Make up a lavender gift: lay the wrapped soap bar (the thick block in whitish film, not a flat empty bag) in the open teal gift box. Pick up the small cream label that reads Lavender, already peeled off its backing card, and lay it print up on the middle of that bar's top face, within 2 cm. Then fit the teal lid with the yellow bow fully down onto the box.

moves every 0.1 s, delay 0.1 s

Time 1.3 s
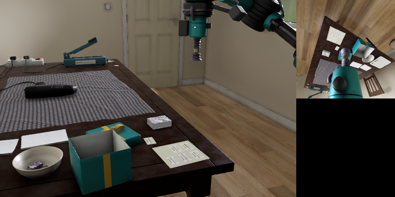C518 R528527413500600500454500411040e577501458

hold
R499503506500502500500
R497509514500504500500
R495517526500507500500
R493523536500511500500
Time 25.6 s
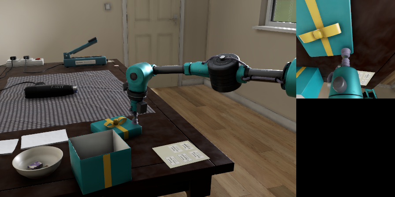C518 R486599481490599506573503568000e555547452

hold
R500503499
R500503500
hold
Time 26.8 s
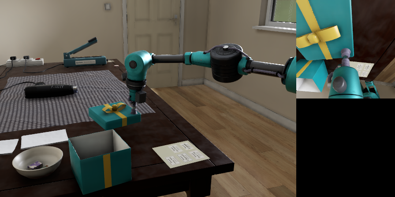C518 R485582475491599506575503566000e558532456

R498478454499503500500
R498484450499503500500
R498489449499502500500
R497492449499502500500
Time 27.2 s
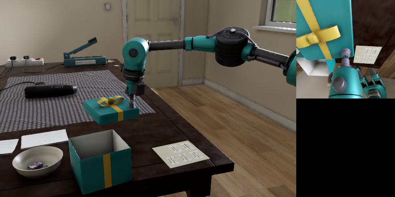C518 R485573454491599505578504562000e559524454

R497492448498503500500
R498492448498503500500
R498493449499503500500
R498496450499503500500
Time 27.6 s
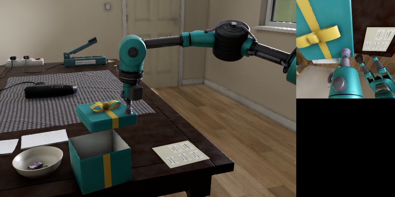C518 R485570431491600504581505559000e555520448

R498499453499502500500
R498504463499502501500e491496484
R499509475
R500509488500501500500
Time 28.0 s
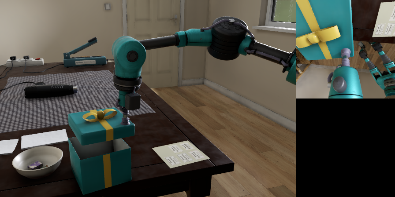C518 R484570413491600503583506556000e551518441

R500506496
R500503499
hold
hold
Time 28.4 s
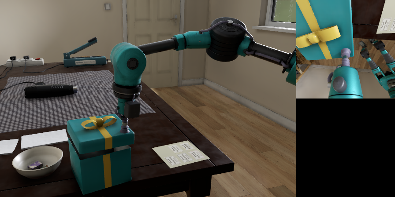C518 R484572410491600503583506555000e551519440

R499504501501500501500
R499509501501500502500
R500510500
R500508500
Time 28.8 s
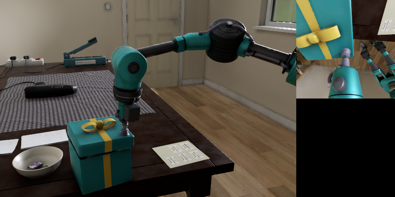C518 R484576411489599504583507556000e550520441

R497506501
R495503502500500499500
R496503501500500497500
R498504500499500496500
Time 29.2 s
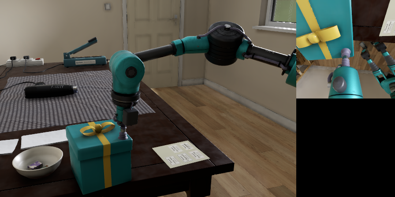C518 R483578411492600504583505555000e549522439

R499505500499500496500
R500506500499500497500
R501509500499500498500
R501510500
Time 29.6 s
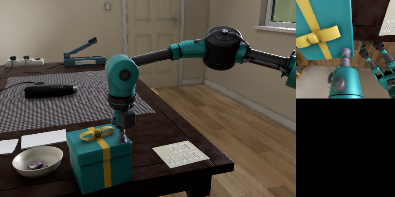C518 R483581411497600502583501556000e548525438

R500509500499500498500
R500507500499500497500
R500504500
hold
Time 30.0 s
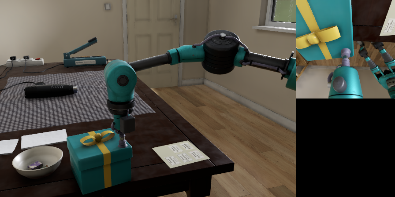C518 R483583411499600501583500555000e547527437

hold
R500502500500500499530
hold
hold
hold
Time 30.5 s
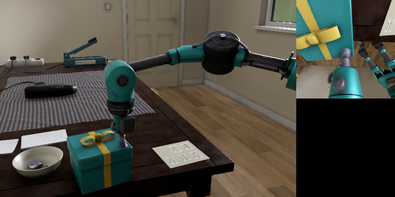C518 R483583411500600501583500555040e547527437

hold
hold
R499497500
R499490500
R503481500
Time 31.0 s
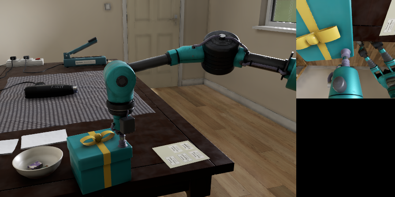C518 R483583411500600501583499555040e547527437

R508471500
R517469499
R529474498
R532482498
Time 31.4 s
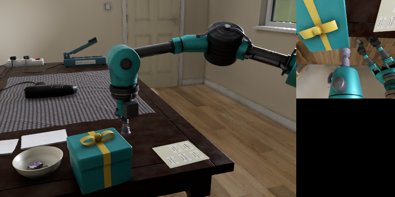C518 R486572411500600501583499555040e550520440

R525489499
R515494499
hold
R501500500
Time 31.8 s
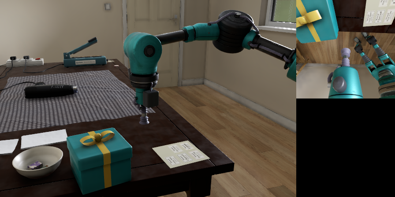C518 R498566410500600501583500555040e557514447

hold
hold
hold
hold
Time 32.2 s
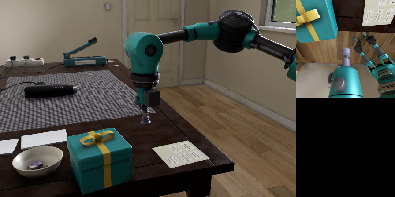C518 R498566410500600501583499555040e557514447

hold
hold
hold
hold
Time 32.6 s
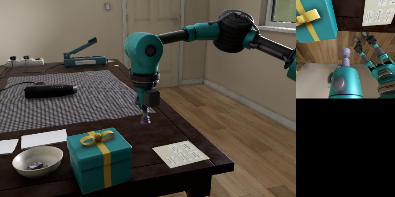C518 R498566410500600501583499555040e557514447

done
